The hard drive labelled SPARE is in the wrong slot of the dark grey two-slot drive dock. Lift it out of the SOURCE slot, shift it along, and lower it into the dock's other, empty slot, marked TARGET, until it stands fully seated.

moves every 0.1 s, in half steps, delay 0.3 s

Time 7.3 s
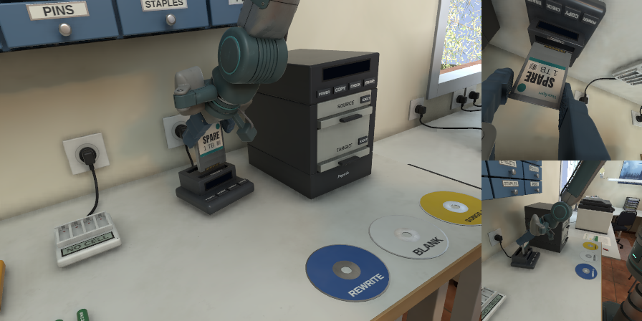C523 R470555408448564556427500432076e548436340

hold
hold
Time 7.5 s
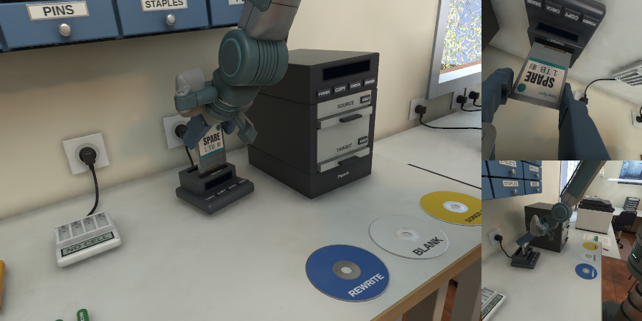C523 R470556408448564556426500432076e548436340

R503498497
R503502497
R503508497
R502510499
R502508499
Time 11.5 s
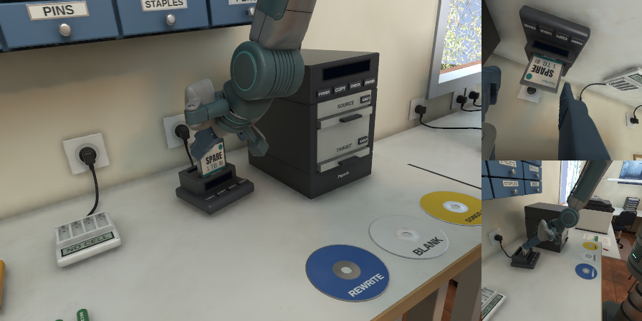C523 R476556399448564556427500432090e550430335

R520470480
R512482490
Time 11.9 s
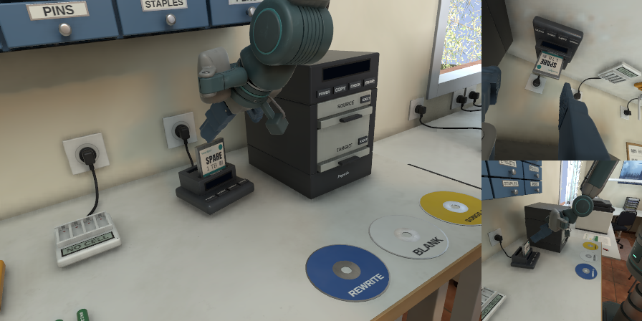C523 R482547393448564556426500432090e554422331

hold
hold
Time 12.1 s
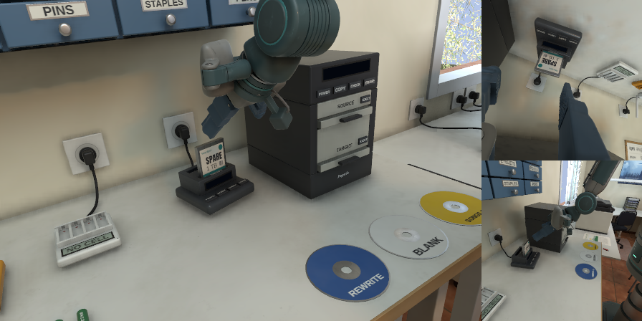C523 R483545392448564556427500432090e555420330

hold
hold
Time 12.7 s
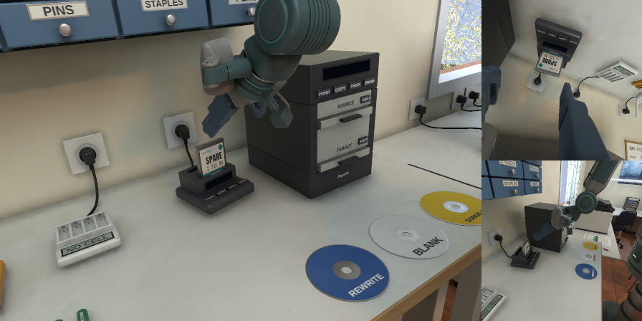C523 R483545392448564556426500432090e556420330

hold
hold
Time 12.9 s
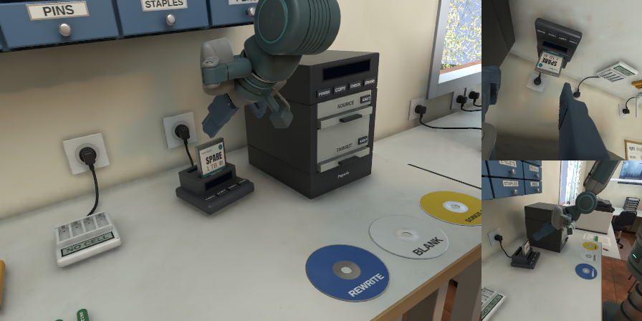C523 R483545392448564556426500432090e556420330

done
